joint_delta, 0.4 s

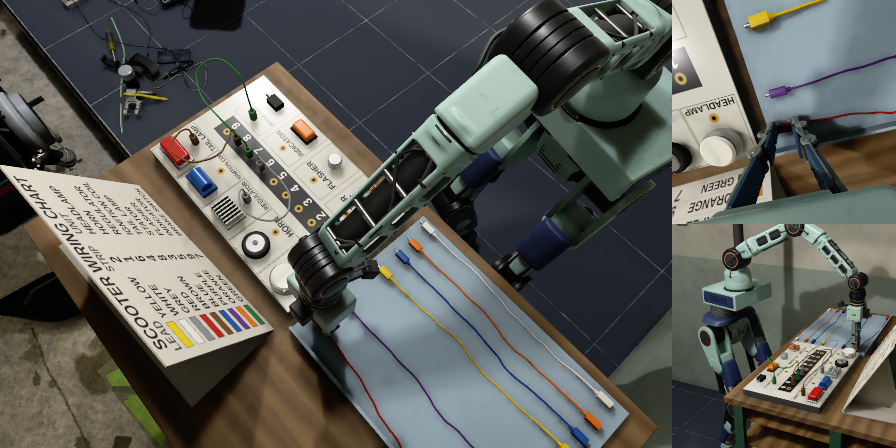R joints -10 57 -6 74 7 48 -9, 636 71 42, 1 0 -100, -20 98 0, 25. Torso joints 402. Base. Camera 729 269 945, -21 -35 -91, -87 50 1

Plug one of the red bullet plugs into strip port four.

R499487501528500486499514
